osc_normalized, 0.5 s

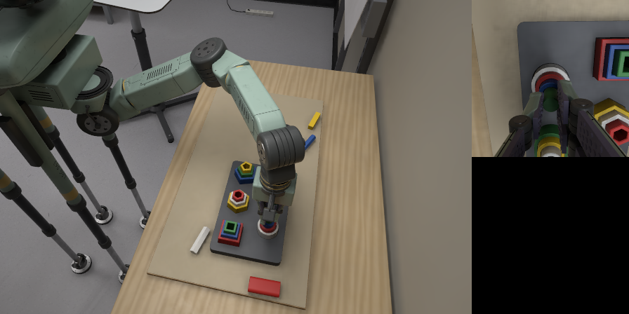R 738 -225 111, 1 0 -100, -100 5 -1, 14. Base. Camera 724 -618 820, -10 61 -79, 98 17 0

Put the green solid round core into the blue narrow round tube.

[-0.001, 0.000, -0.076, 0.000, 0.000, 0.000, 0.86, 0.000, 0.000, 0.000]
